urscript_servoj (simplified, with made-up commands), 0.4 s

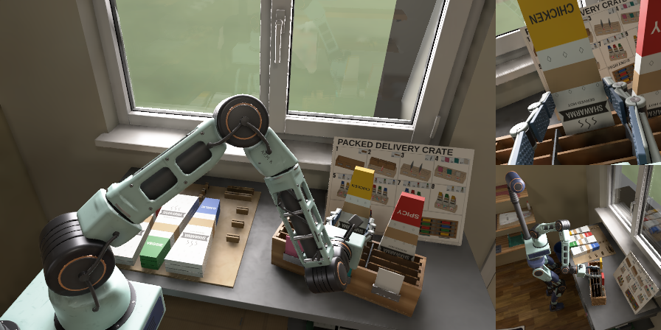R joints 46 57 -31 109 129 84 30, 432 -498 188, 94 -25 -25, -26 -97 0, 74. Torso joints 381. Base. Camera -342 -384 846, 82 18 -55, 21 -98 -1
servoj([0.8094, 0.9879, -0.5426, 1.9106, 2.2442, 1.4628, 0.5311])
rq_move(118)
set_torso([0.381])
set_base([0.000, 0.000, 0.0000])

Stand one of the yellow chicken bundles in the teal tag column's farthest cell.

servoj([0.8199, 1.0871, -0.5207, 1.8707, 2.2939, 1.4894, 0.4903])
rq_move(124)
set_torso([0.383])
